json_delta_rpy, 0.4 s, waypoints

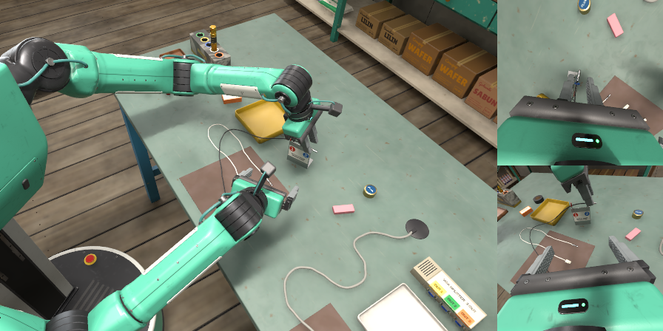R 569 355 134, 5 86 -50, 100 -6 0, 110. L 620 518 129, 31 15 -94, -18 -96 -22, 25. Camera 708 -178 869, -22 59 -78, 92 38 3

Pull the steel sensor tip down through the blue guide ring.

{"right": {"position": {"x": 0.1, "y": -0.1, "z": -0.8}, "rotation": {"roll": 0.2, "pitch": 0.0, "yaw": -0.4}}, "left": {"position": {"x": 1.6, "y": -0.8, "z": -2.3}, "rotation": {"roll": 0.0, "pitch": -0.2, "yaw": 0.0}}}
